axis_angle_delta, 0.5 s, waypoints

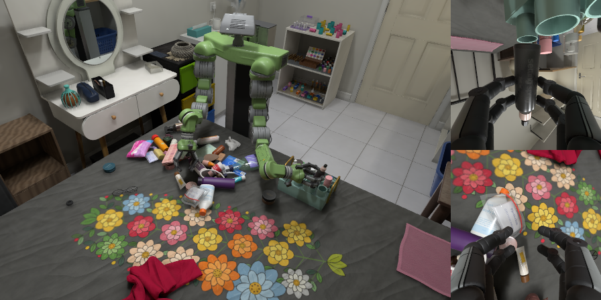R 605 108 174, 43 25 -87, 79 -57 23, 40, tips 18 -28 147, 18 28 146, -18 28 147, -18 -28 147. L 284 669 218, -68 70 -22, -73 -68 8, 30, tips 18 23 146, 18 -23 146, -18 -23 146, -18 23 146. Base. Camera 1385 903 1163, -64 -45 -62, -60 80 3

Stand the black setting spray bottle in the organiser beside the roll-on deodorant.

right position: 0.0 0.0 0.0; rotation: -0.12 -0.96 -0.24 0.1; gripper: 4.1; thumb: 0.0 0.0 0.0; index: 0.0 0.0 0.0; middle: 0.0 0.0 0.0; ring: 0.0 0.0 0.0
left position: -3.7 2.5 -1.7; rotation: 0.89 0.43 0.14 13.1; gripper: 1.6; thumb: 0.0 -2.1 -0.8; index: 0.0 3.0 -1.3; middle: 0.0 2.9 -1.1; ring: 0.0 -2.9 -1.2
base: 0.0 0.0 0.0
